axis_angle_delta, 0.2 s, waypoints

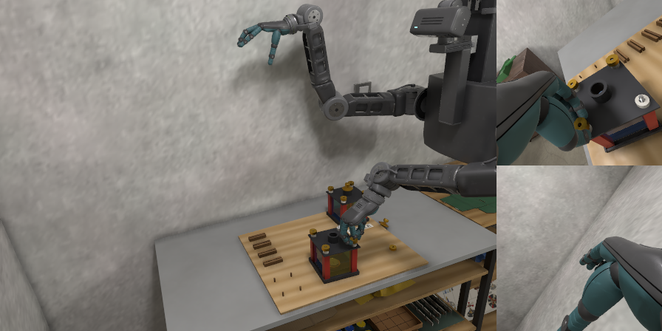R 666 -286 709, 59 -5 -80, 80 -7 59, 96, tips 15 -12 123, 21 106 124, 4 106 125, -13 107 122. L 524 79 147, 0 1 -100, -100 -2 0, 17, tips 16 -30 124, 23 -61 125, 6 -63 125, -10 -41 59. Base. Camera 1069 879 830, -25 -88 -39, -94 31 -10

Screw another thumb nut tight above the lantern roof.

right position: 0.0 0.0 0.0
left position: 0.0 0.2 0.0; rotation: -0.02 0.01 -1.00 25.0; gripper: 0.2; thumb: -0.1 -1.4 -0.4; index: -0.1 0.7 -0.2; middle: 0.0 0.7 -0.3; ring: 0.0 -0.1 -0.2
base: 0.0 0.0 0.0
